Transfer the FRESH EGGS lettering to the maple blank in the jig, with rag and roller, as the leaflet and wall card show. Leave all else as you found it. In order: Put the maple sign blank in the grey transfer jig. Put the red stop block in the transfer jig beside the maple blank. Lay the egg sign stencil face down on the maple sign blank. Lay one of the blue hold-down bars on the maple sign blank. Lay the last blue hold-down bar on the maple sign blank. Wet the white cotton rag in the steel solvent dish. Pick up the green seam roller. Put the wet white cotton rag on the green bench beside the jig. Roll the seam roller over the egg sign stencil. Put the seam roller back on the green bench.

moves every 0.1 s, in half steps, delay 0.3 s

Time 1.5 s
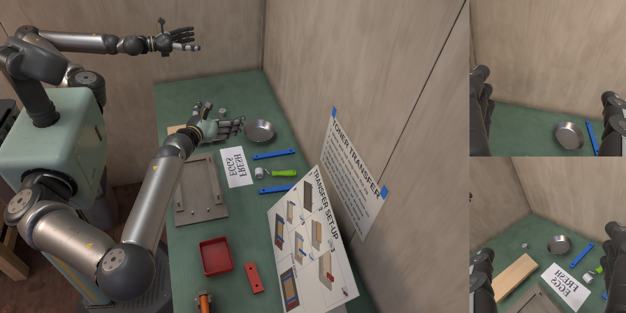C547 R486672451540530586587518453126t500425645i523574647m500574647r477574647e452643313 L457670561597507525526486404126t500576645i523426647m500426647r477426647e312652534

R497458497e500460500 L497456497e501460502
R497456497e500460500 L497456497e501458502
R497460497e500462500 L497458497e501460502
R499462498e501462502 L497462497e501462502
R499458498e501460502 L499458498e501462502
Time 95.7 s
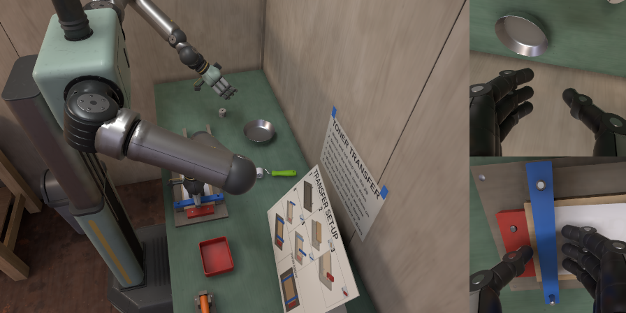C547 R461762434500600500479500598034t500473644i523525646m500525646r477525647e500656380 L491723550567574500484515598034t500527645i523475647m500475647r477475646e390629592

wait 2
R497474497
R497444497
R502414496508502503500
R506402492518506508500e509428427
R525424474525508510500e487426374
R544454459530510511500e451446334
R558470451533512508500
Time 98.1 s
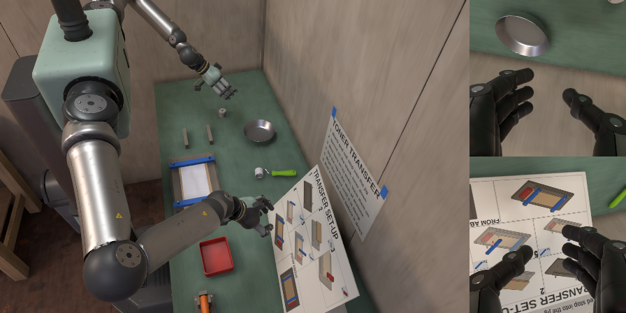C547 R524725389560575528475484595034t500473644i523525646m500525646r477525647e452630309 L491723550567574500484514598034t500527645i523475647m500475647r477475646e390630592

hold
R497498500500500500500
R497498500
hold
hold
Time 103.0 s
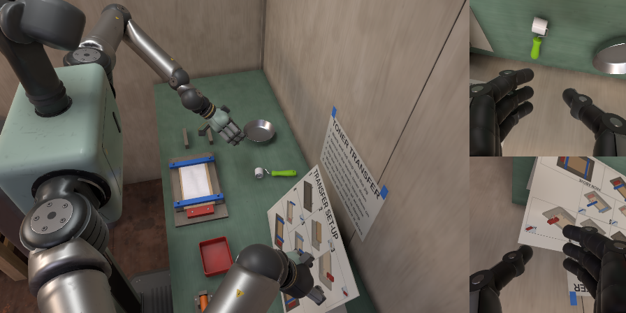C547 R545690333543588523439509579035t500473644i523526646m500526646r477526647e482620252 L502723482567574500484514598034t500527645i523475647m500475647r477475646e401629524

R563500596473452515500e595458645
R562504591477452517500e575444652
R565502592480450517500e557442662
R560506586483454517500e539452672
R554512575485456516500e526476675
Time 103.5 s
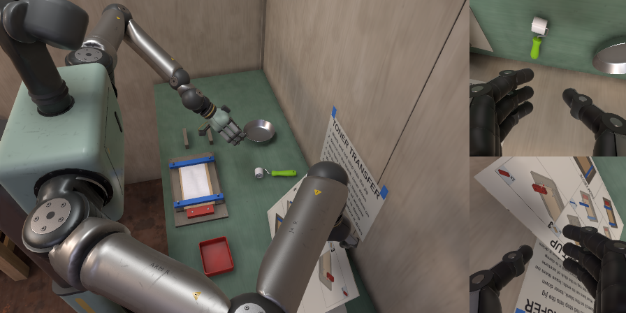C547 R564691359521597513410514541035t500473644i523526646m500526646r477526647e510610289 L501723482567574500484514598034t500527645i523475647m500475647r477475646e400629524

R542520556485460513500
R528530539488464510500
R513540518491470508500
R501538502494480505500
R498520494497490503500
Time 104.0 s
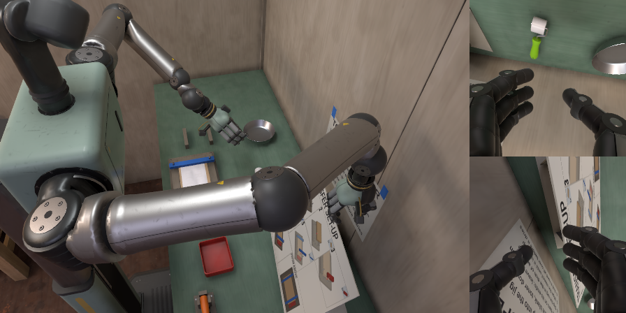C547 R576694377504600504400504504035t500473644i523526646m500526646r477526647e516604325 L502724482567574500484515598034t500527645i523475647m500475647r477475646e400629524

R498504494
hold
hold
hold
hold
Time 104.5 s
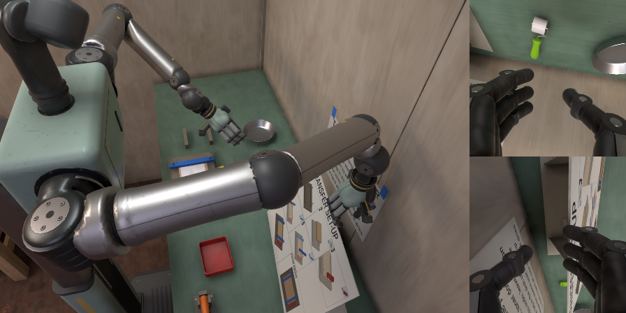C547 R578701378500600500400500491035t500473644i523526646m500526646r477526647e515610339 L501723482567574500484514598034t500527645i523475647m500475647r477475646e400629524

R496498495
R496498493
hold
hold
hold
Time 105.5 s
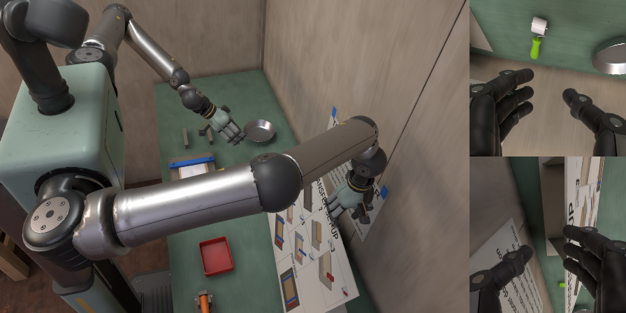C547 R575703377500600500400500491035t500473644i523526646m500526646r477526647e516610335 L501724482567574500484515598034t500527645i523475647m500475647r477475646e400629524

R479526497
R482524497
R486520496
R492510497
hold
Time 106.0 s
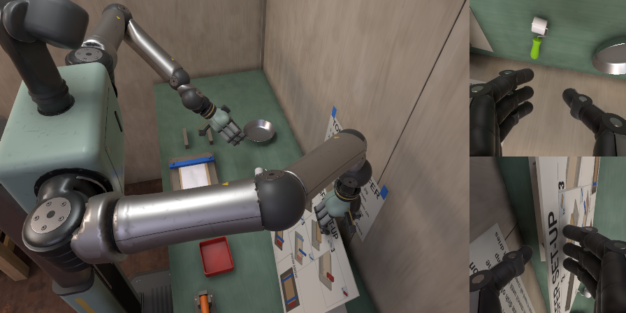C547 R570711377500600500400500491035t500473644i523526646m500526646r477526647e517613331 L501723482567574500484515598034t500527645i523475647m500475647r477475646e400629524

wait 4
R499498496
hold
hold
hold
Rt500502500i500497500m500497500r500497500
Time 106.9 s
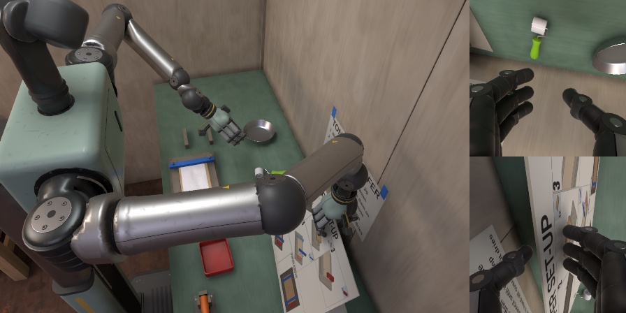C547 R569713377500600500400500491035t500473644i523526646m500526646r477526647e517614329 L501723482567574500484515598034t500527645i523475647m500475647r477475646e400629524

Rt500504500i500496500m500496500r500495500
Ri500496500m500496500r500495500
Rt500504500i500496500m500496500r500495500
Rt500504500i500496500m500496500r500495500
Ri500496500m500496500r500495500
Rt500503501i500496501m500496501r500500499
Rt500503500i500496500m500496500r500501499
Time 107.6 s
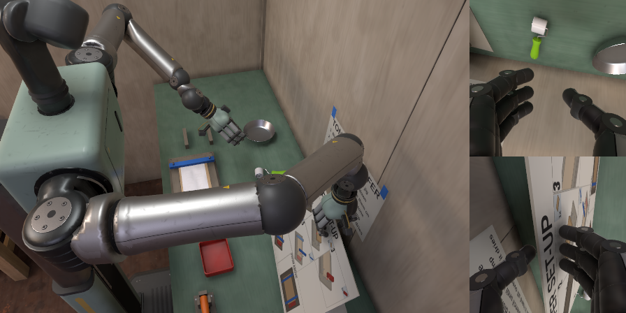C547 R569713377500600500400500491026t500477644i523521646m500521646r477520647e517614329 L501723482567574500484515598034t500527645i523475647m500475647r477475646e400629524

Rt500504501i500501500m500500499r500501500
Rt500504500i500501499m500501499
Rt500504500i500501500m500501500r500501500
Rt500505500
Rt500505500m500501500
Rt500505500
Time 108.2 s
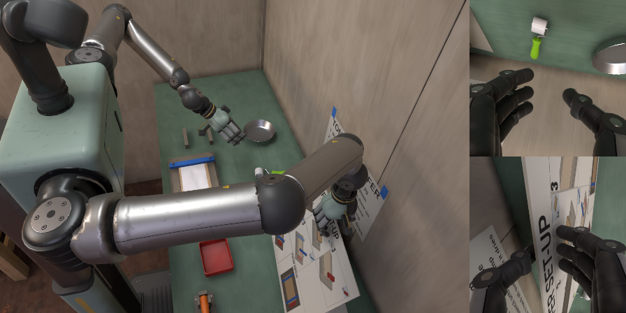C547 R569713377500600500400500491018t500483645i523519646m500519646r477520647e517614330 L501723482567574500484515598034t500527645i523475647m500475647r477475646e400629524

Rt500505500
Rt500505500
Rt500505500
Rt500502499i500498499m500499500r500499500
Rt500511495i500492498m500493499r500494499
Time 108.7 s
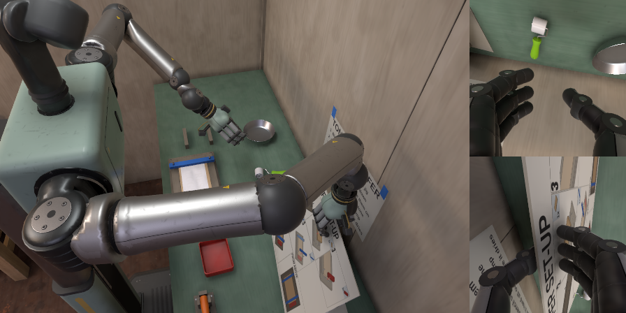C547 R569713377500600500400500491013t500489645i523519647m500519646r477520646e517614329 L501723482567574500484515598034t500527645i523475647m500475647r477475646e400629524

Rt500520488i500486495m500487496r500488496
Rt500520488i500486496m500488496r500488496
Rt500519488i500486495m500488495r500489496
Rt500520488m500488496
Rt500520487i500486495m500488496
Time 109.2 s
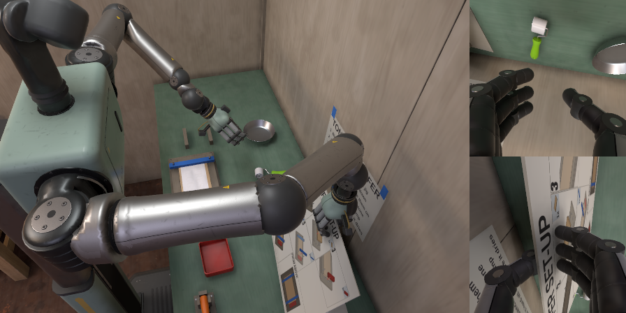C547 R569713377500600500400500491003t500496643i523517646m500516646r477516646e517614330 L501723482567574500484515598034t500527645i523475647m500475647r477475646e400629524

Rt500521487i500485495m500487496
hold
Rt500522486i500485494m500487495r500488496
R496496495500498503500
R493492495499498514500t500523485i500484494m500486495
R489488496498500525500
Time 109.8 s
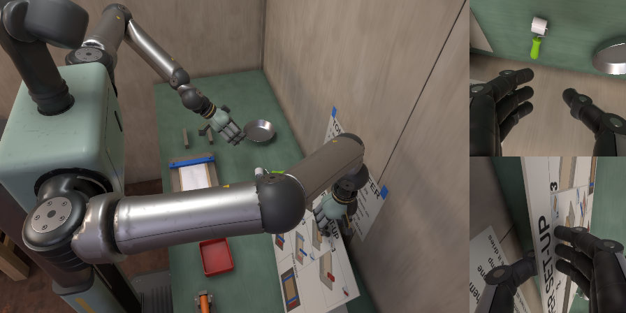C547 R568713377499600500400499491001t500496643i523516646m500516646r477515645e517614330 L501723482567574500484515598034t500527645i523475647m500475647r477475646e400629524

R485488495498500528500e482530599
R484482500500498524500i500484493m500486494r500488495e479522589 Le504502499
R482472500499498514500e485496547
R476468497498500507500i500484494m500485494r500486495e497474505
R475464492501502504500e500466487
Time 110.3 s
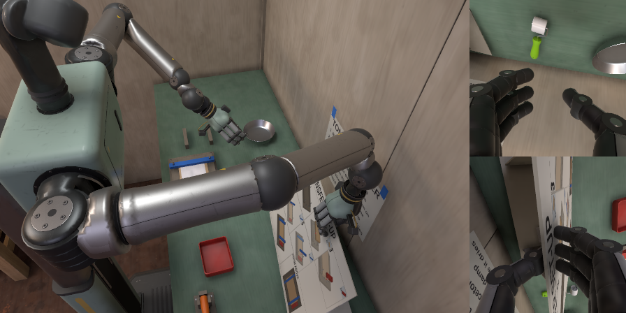C547 R566710376480598498402480491000t500499642i523515646m500515646r477515645e515618344 L502723482567574500483515598034t500527645i523475647m500475647r477475646e400629524

R471466491500500506500t500519488e502470487
R471462493e499460483
R468460496500500503500t500518489r500484493e498452473
R461454494e499454462
R458450494500500500500
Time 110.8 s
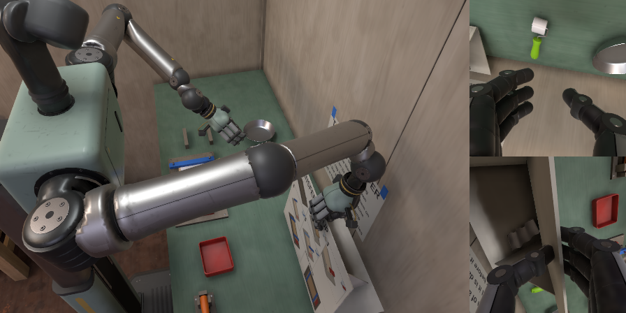C547 R560701376473596497404472491000t500500641i523513646m500514646r477515646e514609344 L501723482567574500484514598034t500527645i523475647m500475647r477475646e400630524

R458450491
R461452491502500499500
R465456493e490458469
R472468495e488464486
R485482497500500500500
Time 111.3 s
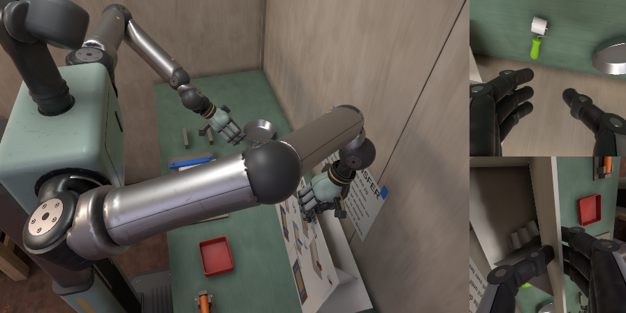C547 R551690375473596497404472491000t500500641i523513646m500514646r477515646e513598334 L501723482567574500484515598034t500527645i523475647m500475647r477475646e400630524

Rt500517490i500485493
hold
hold
hold
hold
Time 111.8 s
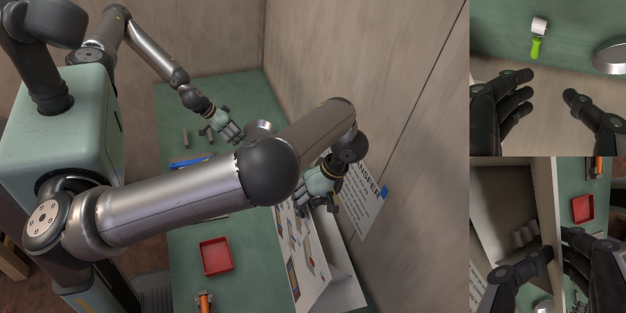C547 R546685375473596497404473491000t500500641i523513646m500514646r477515646e511591328 L501723482567574500484515598034t500527645i523475647m500475647r477475646e400630524

R495498497
hold
hold
hold
Lt500501501i500497501m500498501r500497501
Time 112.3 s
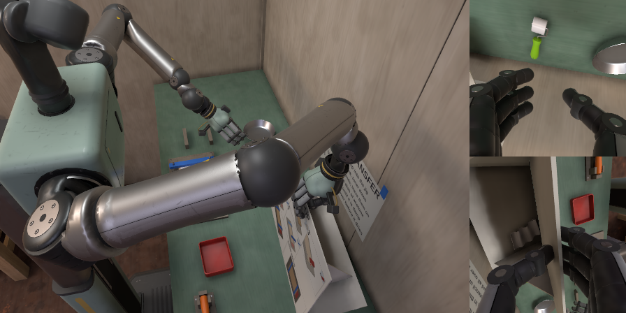C547 R546686374473596497404473491000t500500641i523513646m500514646r477515646e512591328 L501723482567574500484515598034t500527645i523475647m500475647r477475646e400630524

Rt500516491i500484493m500485493r500484493 Lt500512504i500480504m500487503r500484503
Lt500530505i500456501m500470504r500458502
Lt500542500i500442491m500459500r500436488
Lt500539496i500444479m500464497r500443481
Lr500470486
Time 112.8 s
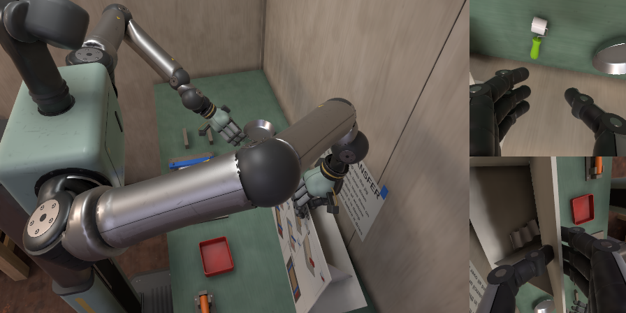C547 R546686374473596497404473491000t500500641i523513646m500514646r477515646e512591328 L501723482567574500484515598048t500533648i523463650m500468649r477465649e400630524

Li500482487m500491497r500487491
Lt500504498i500493494r500492494
hold
R495496497500494500500 Lt500498499m500502499r500496496
R487496498500486500500 Lt500494499m500506500
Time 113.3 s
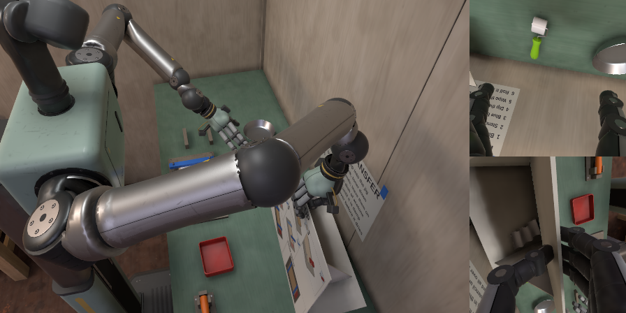C547 R546686374473596497404473491000t500500641i523513646m500514646r477515646e512591328 L501723482567574500484515598126t500575646i523399630m500427647r477402633e400630524

R480496498500474497500 Lt500491500m500509500r500499499
R473496499500462497500t500515492i500484492m500485493 Lt500490500m500510500
R469494500500456500500 Lt500491500m500510500
R469494500500454500500 Lt500492500m500510500
R467496499500454500500 L498498491497498503500t500494500m500511500
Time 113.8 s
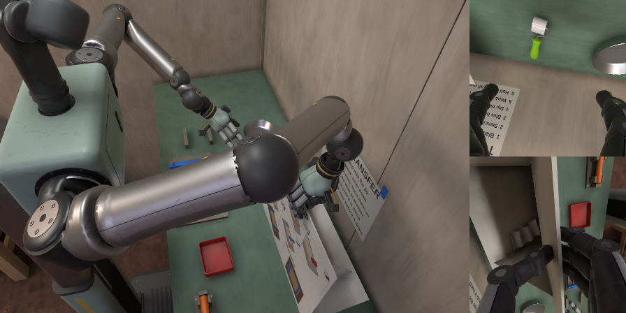C547 R543685374475596492407473474000t500500641i523513646m500514646r477515646e510589329 L502723482567574500484515598112t500566646i523398629m500436647r477397629e400630524

R467494499500454500500 L496496480489492509500t500494499m500511500
R467494499500454500500 L496494464483484517500t500494499m500511500
R469496498500454500500 L492492451474476525500t500493499m500511500
R469496498500454500500 L493490446469472529500t500492500m500512500
R469494500500454500500 L492492444469472532500t500491500m500505500
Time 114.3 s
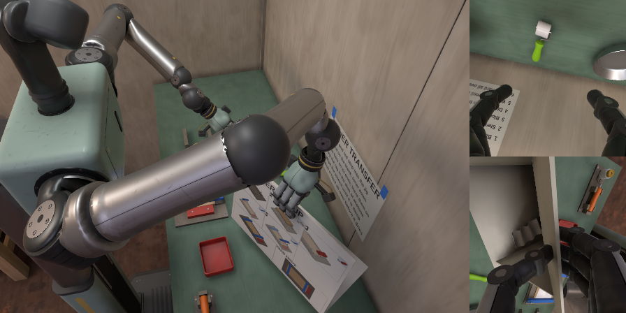C547 R536685375479596483425473440000t500499642i523513646m500514646r477515646e508584332 L501723479564577499479519596088t500557645i523398629m500451647r477397629e401629524

R467494502500454500500 L490492443468470533500t500491500m500505500
R466494500502454499500e483474511 L490492443466470534500t500491500m500503500
R467494499503456500500e482474507 L490492443469470534500t500491500m500503500
R466494497500454500500 L491492440472468535500t500501500m500502500
R466496497500454500500 L490492443477468535500t500495500i500502502m500513498r500502502e569490483
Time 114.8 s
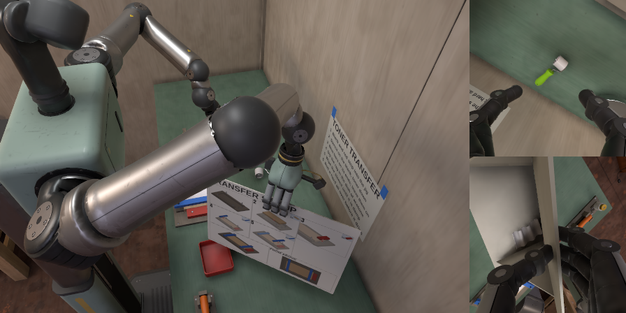C547 R528684375488596475457473414000t500499642i523513646m500514646r477514646e504578335 L499722465542590488448535578066t500546645i523398629m500462647r477397629e417629524

R467494499500454500500 L492492441479468537500t500499500i500499500m500501500r500500501e574486476
R470494499500456500500 L492492441483468538500t500495500e572496473
R469496498500456500500 L492492441485466541500e575504468
R472496498500460500500 L491494440485466541500e569502467
R477496498500470500500 L492494438485468541500r500499499
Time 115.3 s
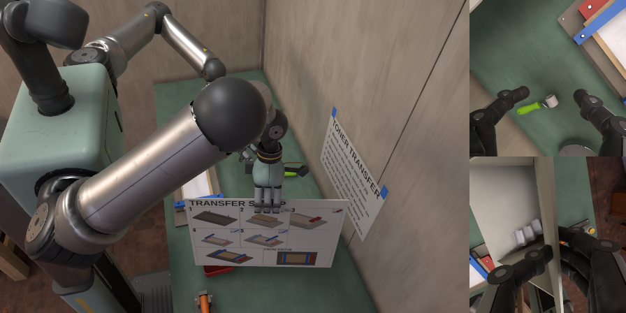C547 R519683375501596473502473404000t500499642i523513646m500514646r477514646e498570336 L496720448514596475415525547055t500540645i523397629m500468647r477398629e438626518

R485494497501482502500t500514493m500485493r500484492 L494494431487470537500r500498498
R490496498501490502500 L497498413489472536500
L501500399491476529500
L505502398494484518500
L506504405497492508500e555520448
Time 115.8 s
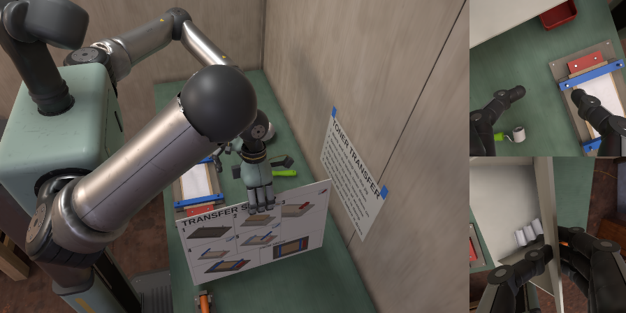C547 R514683375507596474526473407000t500499642i523513646m500514646r477514646e496567336 L494719430488592463402495518054t500538645i523397629m500466647r477399631e455629509

L507506410e555512445
L507506410498500501500
L507506413
L509504421
R499498498 L507504434
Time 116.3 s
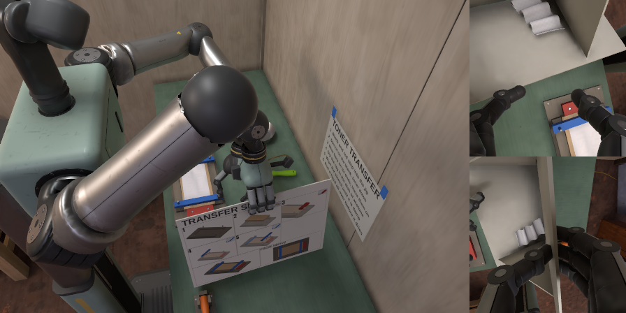C547 R514683375507596474526473407000t500499642i523513646m500513646r477514645e496567336 L496721406483590460402486511054t500537645i523397629m500466647r477399631e468633497

L504502455
L499500477
hold
hold
hold
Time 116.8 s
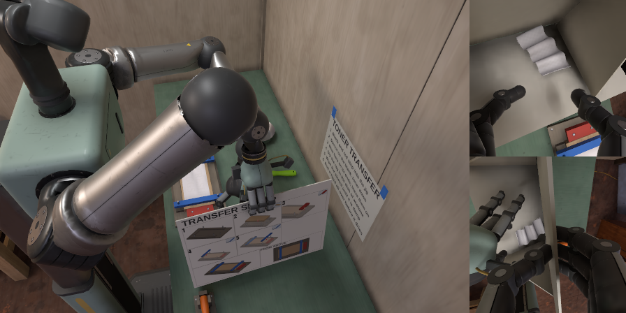C547 R515683375507596474526473407000t500498643i523513646m500513646r477513645e495567336 L498722389482590460402485511054t500537645i523397629m500466647r477399631e479637483

hold
L498500501
R498498501
L498500501
hold
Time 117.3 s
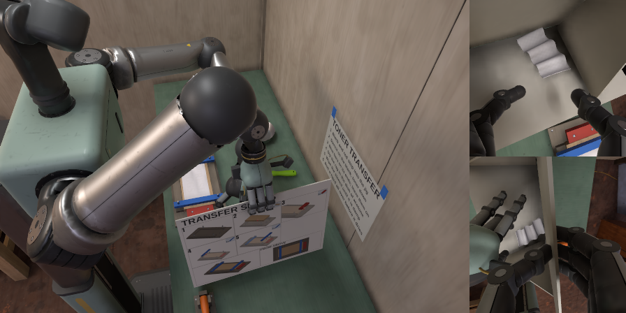C547 R514683375507596474526473407000t500498643i523513646m500513646r477513645e495567336 L498722389482590459402486511054t500537645i523397629m500466647r477399631e479637483

hold
hold
L491514487497498497500t500497500m500502500r500498498
L486532475493496495500t500495499i500502501m500507499r500499499
L484542469492496497500t500499500i500501500m500502500r500498498e493534495
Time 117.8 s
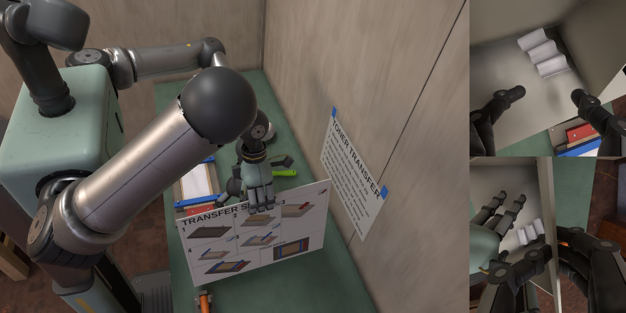C547 R515683376507596474526473407000t500498643i523513646m500513646r477513645e496567336 L499722390482590459402486511054t500537645i523397629m500466647r477399631e479637483

L484542469492496497500t500497499i500501500m500504499r500498498e495532491
L487540472493496495500t500499500i500499499m500498500r500497497
L490538479496498495500i500500501
L495532485497498497500r500496496
L498528491i500499500
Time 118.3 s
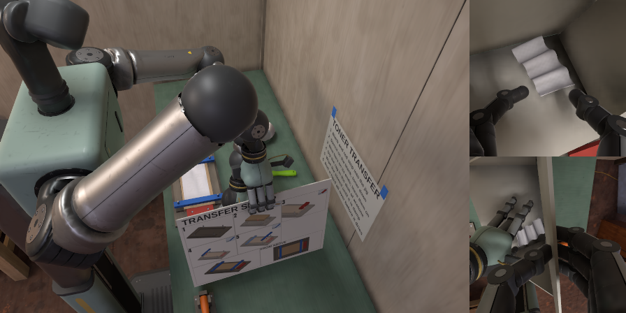C547 R515683376507596474526473407000t500498643i523513646m500513646r477513645e496567337 L496732383486587453401489509047t500534645i523399629m500470646r477400632e478644482

L500526494
L499522496
Lt500501500r500496496
Rt500520489i500484493m500486494r500486494 L494506500
Lr500496497
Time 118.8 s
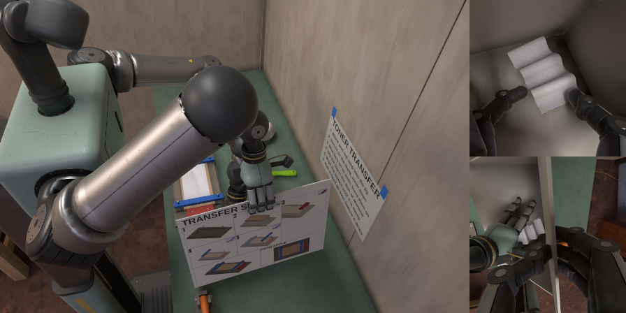C547 R514684376507596474526473407000t500497644i523511645m500512645r477512645e496567337 L496740379489587452401491508048t500533645i523398630m500468646r477399630e477651479

hold
Rt500522488i500485493r500487494 Lt500499500i500499499m500501500r500501500
L496502501t500496500m500505500r500502502
hold
Lt500496500m500505500
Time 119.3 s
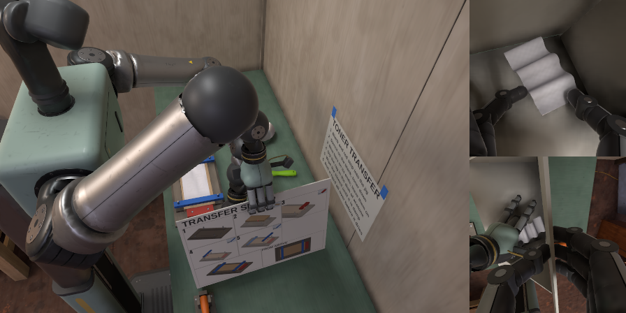C547 R514684376507596474526473407000t500496644i523511645m500511645r477511645e496567337 L496741379489587452401492507047t500533644i523399630m500468646r477395627e477652479

Lt500496500m500504500
Lt500496500m500504500
Lt500496500m500504500
Lt500496500m500504500
Lt500496500m500504500
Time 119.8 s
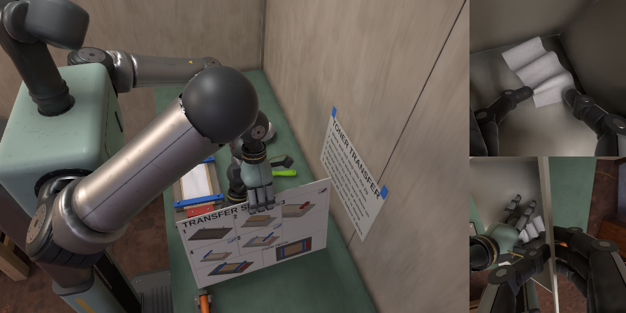C547 R515684376507596474526473407000t500496645i523511645m500511645r477512645e496567336 L496741379489587452401492508036t500529645i523399631m500475646r477394626e477652479

Rt500522486 Lt500496500m500504500
Lt500496500m500504500
Lt500496500m500504500
Lt500496500m500504500
Lt500496500m500504500
